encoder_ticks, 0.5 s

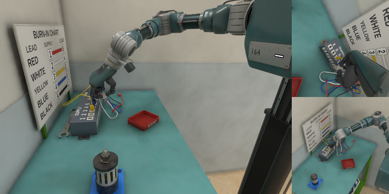R joints 86 52 -102 104 51 -66 42, 567 -218 931, -8 -34 -94, 95 25 -17, 4, tips 18 33 107, 18 59 109, 7 45 62, -10 43 55, -22 43 50. Torso joints 738. Base. Camera 520 414 1194, -18 -90 -39, -98 18 4
3024,2643,887,3234,2631,1297,2525,4,18,33,107,18,59,109,7,45,62,-10,43,55,-22,43,50,738,0,0,2048

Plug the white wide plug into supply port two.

2998,2472,839,3169,2419,1091,2728,0,19,45,100,21,45,101,7,45,62,-10,43,55,-22,43,50,738,0,0,2048
